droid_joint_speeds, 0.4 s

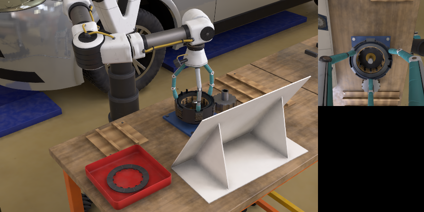R joints 77 35 -78 98 -102 95 99, 493 -73 89, 1 0 -100, -79 61 -1, 122, tips 0 -62 199, 61 34 200, -62 35 200. Torso joints 400. Base. Camera 1372 -1108 906, -61 59 -53, 71 71 -3

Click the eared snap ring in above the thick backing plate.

[0.02, 0.00, 0.01, 0.01, 0.01, 0.02, 0.01, 0.38, 0.000, 0.000, 0.000, 0.000, 0.000, 0.000, 0.000, 0.000, 0.000, 0.001, -0.001, 0.000, -0.001]
